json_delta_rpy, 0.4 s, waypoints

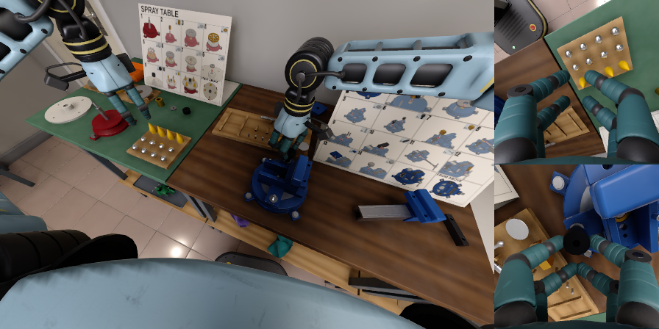R 436 -34 93, 0 0 -100, -82 57 0, 24, tips 18 -20 130, 19 20 130, -19 6 126, -19 -5 126. L 399 350 181, 0 0 -100, 62 79 0, 16, tips 19 17 131, 19 -16 131, -19 -16 131, -19 16 131. Base. Camera 123 15 453, 55 10 -83, 19 -98 0

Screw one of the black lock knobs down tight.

{"right": {"position": {"x": 8.4, "y": -16.0, "z": 0.7}, "rotation": {"roll": 0.0, "pitch": -0.3, "yaw": -57.7}, "grip": 0.09, "thumb": {"thumb_x": -0.2, "thumb_y": 3.3, "thumb_z": -0.9}, "index": {"index_x": 0.0, "index_y": -4.7, "index_z": -0.8}, "middle": {"middle_x": 0.0, "middle_y": -1.0, "middle_z": -0.6}, "ring": {"ring_x": 0.0, "ring_y": 1.6, "ring_z": -0.6}}, "left": {"position": {"x": 0.3, "y": -0.1, "z": -0.1}, "thumb": {"thumb_x": 0.5, "thumb_y": -0.8, "thumb_z": 0.0}, "index": {"index_x": 0.0, "index_y": -0.3, "index_z": 0.1}, "middle": {"middle_x": 0.0, "middle_y": -0.3, "middle_z": 0.1}, "ring": {"ring_x": 0.0, "ring_y": 0.3, "ring_z": 0.1}}, "base": {"forward": -0.1, "left": 0.0, "turn_left": 0.0}}
